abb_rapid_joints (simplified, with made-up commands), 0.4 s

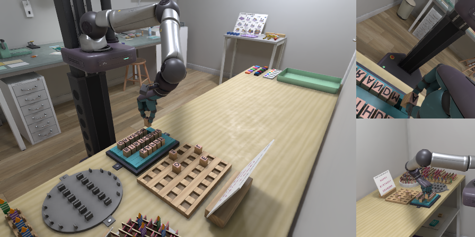R joints -28 79 -64 78 47 94 139, 488 -79 87, 0 0 -100, -100 -3 0, 6, tips 16 32 124, 15 62 125, 7 45 63, -10 42 56, -22 42 51. Torso joints 752. Camera 1024 -537 503, -55 66 -51, 76 65 2
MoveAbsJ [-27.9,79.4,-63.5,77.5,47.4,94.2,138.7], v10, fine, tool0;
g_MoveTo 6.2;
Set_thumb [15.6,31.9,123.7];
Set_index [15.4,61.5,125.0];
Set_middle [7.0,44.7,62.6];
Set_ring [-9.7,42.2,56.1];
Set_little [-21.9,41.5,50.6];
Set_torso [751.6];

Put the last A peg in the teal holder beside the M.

MoveAbsJ [-27.7,80.4,-63.0,77.1,47.6,93.8,139.1], v10, fine, tool0;
g_MoveTo 0.0;
Set_thumb [20.5,69.6,104.7];
Set_index [23.7,25.3,104.5];
Set_middle [6.9,44.9,63.2];
Set_ring [-9.8,42.4,55.9];
Set_little [-21.6,41.6,50.6];
